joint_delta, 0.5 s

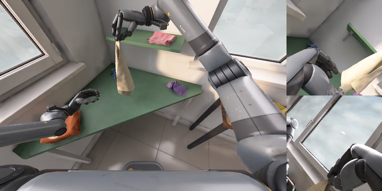R joints 79 31 -34 70 130 -69 -50, 583 112 1237, -14 65 -75, -16 73 66, 0, tips 15 39 124, 23 47 124, 6 49 126, -13 47 121. L joints 30 103 -80 125 72 45 84, 479 275 967, 25 -96 -9, -97 -26 0, 34, tips 17 -21 124, 26 -71 125, 6 -72 125, -15 -72 121. Torso joints 646. Base. Head 0 50. Camera 127 0 1396, 64 0 -77, 0 -100 0

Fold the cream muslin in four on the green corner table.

R575408534289519332403500t505529487i499485493m500489494r499501500 L498503501514522498478499t500500500i500500500r500499500 B500500500
